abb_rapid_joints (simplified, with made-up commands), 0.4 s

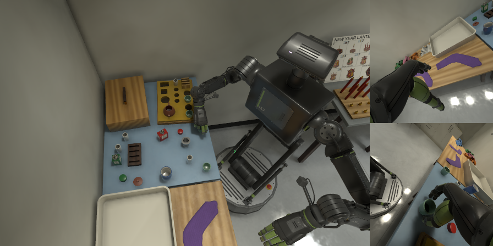R joints -31 28 21 128 67 -83 -59, 239 -276 43, 0 0 -100, 46 89 0, 56, tips 15 10 124, 24 81 125, 6 83 125, -10 40 66, -21 39 59. L joints 47 69 -16 117 78 -91 17, 435 338 344, -1 1 -100, -96 29 1, 96, tips 15 12 123, 21 -106 124, 4 -106 125, -13 -107 122, -28 -104 102. Torso joints 461. Base. Camera 773 257 1236, -33 -43 -84, -80 60 0
T_ROB_R: MoveAbsJ [-31.1,28.4,21.5,128.2,67.2,-82.7,-59.0], v10, fine, tool0;
T_ROB_R: g_MoveTo 56.5;
T_ROB_R: Set_thumb [14.7,10.4,124.3];
T_ROB_R: Set_index [23.7,80.6,125.0];
T_ROB_R: Set_middle [6.2,83.0,125.0];
T_ROB_R: Set_ring [-9.7,40.1,66.0];
T_ROB_R: Set_little [-21.0,39.3,59.3];
T_ROB_L: MoveAbsJ [46.6,68.8,-16.0,116.7,77.7,-90.9,17.4], v10, fine, tool0;
T_ROB_L: g_MoveTo 96.0;
T_ROB_L: Set_thumb [15.0,12.0,123.1];
T_ROB_L: Set_index [21.1,-105.6,124.2];
T_ROB_L: Set_middle [4.0,-106.2,125.3];
T_ROB_L: Set_ring [-12.5,-106.9,121.5];
T_ROB_L: Set_little [-28.1,-104.4,102.2];
Set_torso [461.2];
Set_base [0.0,0.0,0.0];

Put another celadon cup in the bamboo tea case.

T_ROB_R: MoveAbsJ [-31.0,28.2,20.9,127.6,66.8,-82.1,-59.6], v20, fine, tool0;
T_ROB_R: g_MoveTo 42.9;
T_ROB_R: Set_thumb [14.7,16.9,124.3];
T_ROB_R: Set_index [23.7,73.8,125.0];
T_ROB_R: Set_middle [6.2,75.0,125.0];
T_ROB_R: Set_ring [-9.7,40.0,66.2];
T_ROB_R: Set_little [-21.6,39.6,59.2];
Set_base [0.0,-0.1,0.0];
